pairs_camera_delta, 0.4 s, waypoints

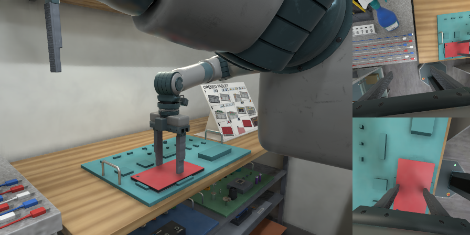R -23 152 777, 0 98 20, 73 14 -67, 82. L -271 -86 402, 0 98 20, 66 -15 74, 128. Base. Camera 345, 0 -98 -20

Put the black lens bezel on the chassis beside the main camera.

R: position x=-8 y=-33 z=+96 rotation rx=+0.0 ry=+0.0 rz=-0.1 grip=-65 | L: position x=+1 y=+0 z=+0 | base forward=+0 left=+0 turn_left=+0.0
